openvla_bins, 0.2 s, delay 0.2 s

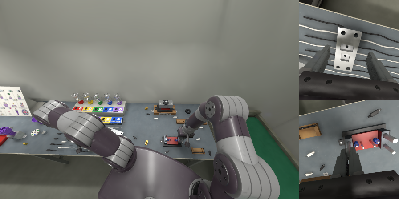R 237 283 733, 0 65 76, -100 -3 2, 9. L -457 340 774, 0 65 76, -100 2 -3, 84. Base. Camera 869, 0 -65 -76

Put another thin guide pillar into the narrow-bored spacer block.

128 130 131 128 128 128 0 128 128 128 128 128 128 227 128 128 128
